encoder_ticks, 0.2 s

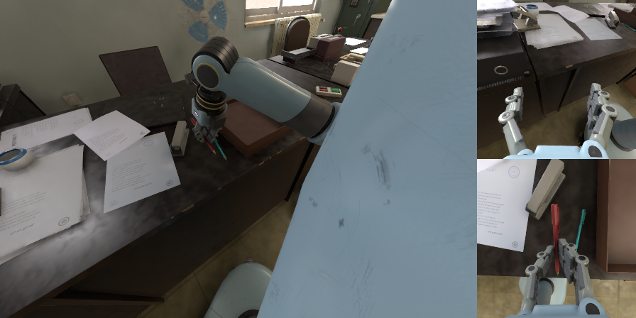R joints -9 24 125 15 -92 -146, 383 -338 112, 37 -9 -93, -36 -93 -5, 8. L joints -9 37 86 -79 52 -80, 434 324 62, 55 -68 -49, -76 -65 6, 104. Torso joints 493. Camera 111 -69 420, 34 -58 -74, -87 -50 0
1948,2321,3470,2220,1000,390,8,1948,2470,3025,1146,2642,1134,104,493

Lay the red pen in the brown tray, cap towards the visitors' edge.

1940,2323,3486,2208,1010,394,0,1948,2470,3025,1145,2642,1135,104,493
